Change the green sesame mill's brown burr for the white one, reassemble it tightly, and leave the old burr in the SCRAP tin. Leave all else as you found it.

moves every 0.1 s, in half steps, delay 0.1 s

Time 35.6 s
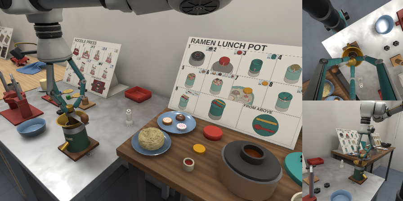C528 R435567368500600499508501600023t500482700i515508700m484509700e516488328

Rt500512495i485492494m513492494
R498498499t500515495i483491493m515491493
R496498499500500500500
R496496501500494500500i482491493m515490494
R496496501500456500500
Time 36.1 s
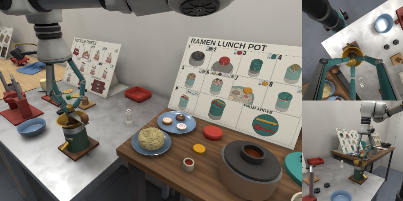C528 R435567368500600500509500600020t500484699i514507699m486509699e516488328

R498496501500414500500i482490493m516490493
R498496501500384500500t500514495m517490493
R498496501500374500500t500516495i481488492m520490492e504452514
R498496501500372500500t500518494i479487491m522488491
R498496501500370500500
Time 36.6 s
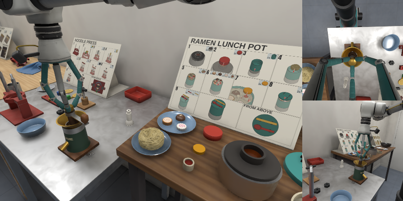C528 R435568368500600500451500587019t500484699i513508699m485508699e517483329

R498496501500370500500
R499494502502370499500
R497496503502370499500e501454510
R497496503500370500500
R497494503500370500500
